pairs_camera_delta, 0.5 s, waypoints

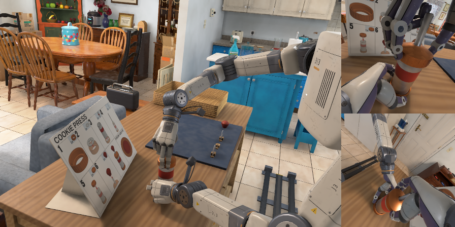R -10 166 944, -8 92 37, -25 34 -91, 58, tips 12 9 124, 25 81 125, 7 84 125, -10 43 56, -22 42 51. L -21 280 986, 6 34 94, 99 13 -11, 58, tips 14 -11 124, 24 -84 126, 6 -84 126, -11 -43 56, -22 -42 51. Base. Camera 656, 8 -92 -38

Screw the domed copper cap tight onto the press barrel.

R: position x=+0 y=-8 z=-3 rotation rx=+0.3 ry=+0.8 rz=+0.0 grip=+10 thumb thumb_x=-1 thumb_y=-6 thumb_z=+0 index index_x=+0 index_y=+6 index_z=+0 middle middle_x=+0 middle_y=+6 middle_z=+0 ring ring_x=+0 ring_y=+0 ring_z=+0 little little_x=+0 little_y=+0 little_z=+0 | L: position x=+0 y=+1 z=+1 rotation rx=+0.1 ry=-0.8 rz=+0.0 grip=-15 thumb thumb_x=+6 thumb_y=-33 thumb_z=-7 index index_x=-2 index_y=+19 index_z=-3 middle middle_x=-1 middle_y=+17 middle_z=-4 ring ring_x=+0 ring_y=+0 ring_z=+0 little little_x=+0 little_y=+0 little_z=+0
